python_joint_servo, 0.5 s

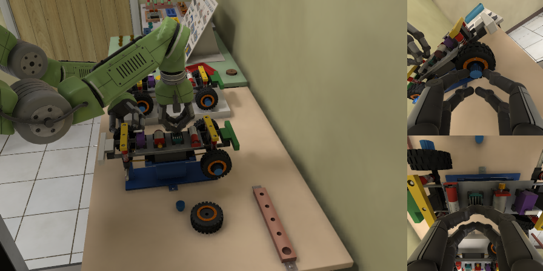R joints -32 8 39 61 53 -127 -101, 487 93 164, 2 16 -99, -100 0 -2, 0, tips 18 -4 144, 18 5 145, -18 5 145, -18 -4 145. L joints 45 -24 51 41 108 -137 -22, 359 192 81, 23 -90 -38, -79 5 -61, 22, tips 19 21 147, 18 -18 145, -18 -9 144, -18 8 144. Torso joints 822. Base. Camera 431 -670 670, 14 80 -58, 99 -17 0
right.servo_j([-0.555, 0.146, 0.676, 1.058, 0.924, -2.224, -1.765])
right.gripper.move(0.000)
right.move_thumb(0.018, -0.004, 0.144)
right.move_index(0.018, 0.005, 0.145)
right.move_middle(-0.018, 0.005, 0.145)
right.move_ring(-0.018, -0.004, 0.145)
left.servo_j([0.781, -0.423, 0.896, 0.723, 1.893, -2.387, -0.386])
left.gripper.move(0.022)
left.move_thumb(0.019, 0.021, 0.147)
left.move_index(0.018, -0.018, 0.145)
left.move_middle(-0.018, -0.009, 0.144)
left.move_ring(-0.018, 0.008, 0.144)
torso.move(0.822)
base.move(0.000, 0.000, 0.000)

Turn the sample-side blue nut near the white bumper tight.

right.servo_j([-0.550, 0.145, 0.657, 1.056, 0.919, -2.200, -1.783])
right.move_thumb(0.019, 0.025, 0.125)
right.move_index(0.018, -0.035, 0.113)
right.move_middle(-0.018, -0.036, 0.113)
right.move_ring(-0.018, 0.037, 0.113)
left.servo_j([0.716, -0.328, 1.088, 0.329, 1.799, -2.453, 0.529])
left.gripper.move(0.021)
left.move_thumb(0.018, 0.017, 0.147)
left.move_index(0.018, -0.018, 0.146)
left.move_middle(-0.018, -0.014, 0.147)
left.move_ring(-0.018, 0.014, 0.147)
